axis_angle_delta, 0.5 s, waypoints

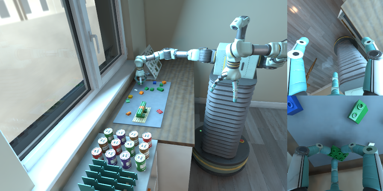R 88 -799 36, 0 0 -100, 84 -54 0, 31, tips 0 -21 132, 22 12 133, -22 11 132. L 510 -15 320, 0 0 -100, 0 -100 0, 142, tips 0 82 147, 71 -41 147, -71 -41 147. Base. Camera 1468 -18 841, -75 -42 -51, -45 89 -7

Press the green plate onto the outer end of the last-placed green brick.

right position: 10.0 6.4 6.9; rotation: 0.04 -0.02 1.00 12.4; gripper: 1.6; thumb: 0.0 0.2 -0.1; index: -1.3 -0.3 -0.7; middle: 1.4 -0.1 -0.7
left position: 0.0 0.0 0.0; rotation: 0.96 0.28 -0.02 0.1
base: 0.0 0.0 0.0
